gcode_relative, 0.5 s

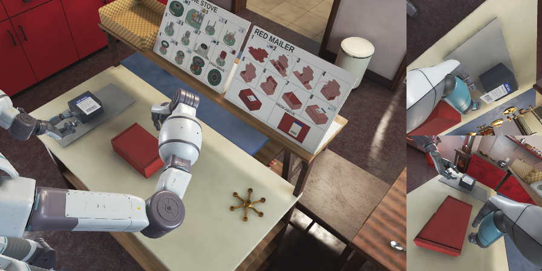R 695 -62 160, -10 2 -99, 12 99 0, 7, tips 21 38 153, 24 78 155, 9 54 93. L 505 313 99, 100 -3 -7, 7 -1 100, 16, tips 21 -32 153, 23 -83 155, 9 -54 93. Base. Camera 84 -883 1302, 47 45 -76, 69 -73 0

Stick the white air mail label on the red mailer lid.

T1 G91 G1 X0.0 Y0.0 Z0.0 A0.0 B0.0 C0.0 S7.5
T2 G91 G1 X46.7 Y-0.1 Z-9.7 A0.0 B0.0 C0.0 S6.6
T2 M100 (thumb) 0.5 -4.6 -1.4
T2 M100 (index) 0.7 6.1 -1.4
T2 M100 (middle) -0.1 0.5 -1.4
